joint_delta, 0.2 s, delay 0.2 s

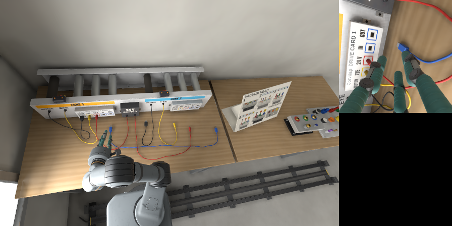R joints 22 -109 26 131 -95 72 -16, 469 200 67, 84 -7 -53, -35 -83 -44, 34. Torso joints 655. Base. Camera 132 43 1004, 42 -22 -88, -17 -97 16

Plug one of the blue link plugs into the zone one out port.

R496502505497515494500500 B500500500
